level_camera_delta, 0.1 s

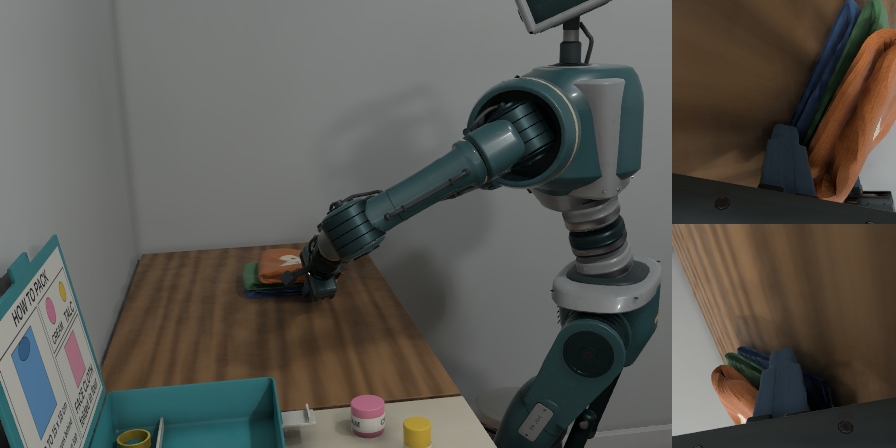R -87 557 1828, -80 60 -5, 60 80 4, 0. L -81 561 1630, -29 67 69, -25 -75 62, 0. Base. Camera 579, -1 24 97, 100 3 0

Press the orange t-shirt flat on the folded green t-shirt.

R503500492499499500500 L504500502501501500501
